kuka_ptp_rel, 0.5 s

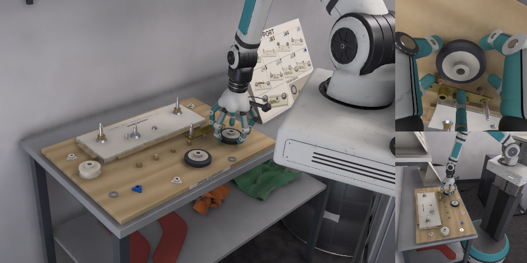R joints 42 51 115 2 11 -77, 400 -300 45, 5 -3 -100, 83 56 2, 91, tips 0 -53 147, 50 -16 146, 31 43 147, -32 44 147, -51 -16 147. Torso joints 858. Base. Camera 43 900 748, 32 -81 -50, -91 -40 7

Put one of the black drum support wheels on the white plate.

PTP_REL {A1 0.00, A2 2.59, A3 -2.98, A4 -1.18, A5 2.92, A6 1.21}
GRIP(91.2)
